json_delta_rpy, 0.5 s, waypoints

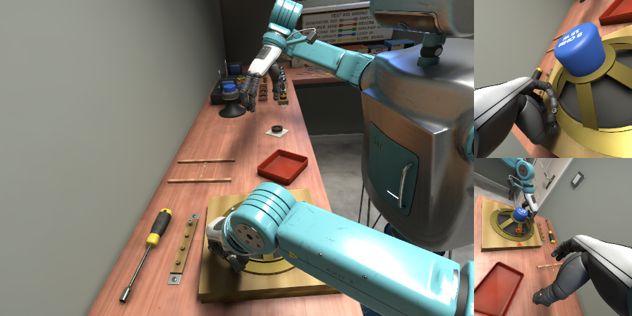R 459 -136 1063, 0 0 -100, 83 56 0, 81, tips 15 -1 124, 21 94 126, 4 95 126. L 595 207 876, 0 0 -100, -65 76 0, 0, tips 10 -37 106, 26 -55 108, 7 -44 76. Base. Camera 575 529 1310, -3 -85 -53, -99 10 -10

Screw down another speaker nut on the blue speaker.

{"right": {"position": {"x": -0.1, "y": 0.0, "z": 0.1}, "thumb": {"thumb_x": 0.1, "thumb_y": -0.4, "thumb_z": 0.1}, "index": {"index_x": 0.0, "index_y": 0.4, "index_z": 0.0}, "middle": {"middle_x": 0.1, "middle_y": 0.8, "middle_z": 0.0}}, "left": {"position": {"x": -0.7, "y": -0.6, "z": -0.3}, "rotation": {"roll": 0.0, "pitch": 0.1, "yaw": -0.1}, "grip": 0.06, "thumb": {"thumb_x": 9.2, "thumb_y": 4.8, "thumb_z": -0.2}, "index": {"index_x": -7.9, "index_y": -7.1, "index_z": -0.3}, "middle": {"middle_x": 0.0, "middle_y": -0.1, "middle_z": -0.7}}}
